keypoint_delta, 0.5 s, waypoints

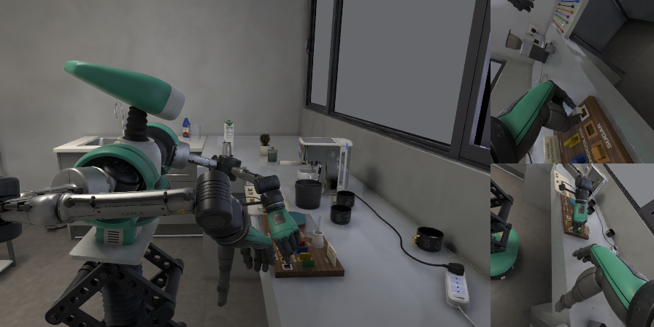R -9 354 510, 0 100 0, 45 0 89, 96, tips 15 -12 123, 21 106 124, 4 106 125, -13 107 122, -28 104 102. L 125 494 819, 34 94 1, -5 1 100, 4, tips 15 -33 124, 16 -59 126, 7 -44 65, -10 -42 57, -22 -41 52. Base. Camera 1395, 0 25 97, 100 -1 0

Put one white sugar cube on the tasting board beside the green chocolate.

R500500501t500500500i500500500r500500500 L501507502500500495500500504t501492498i501507498m500500501r500500500l500500500 B500500500
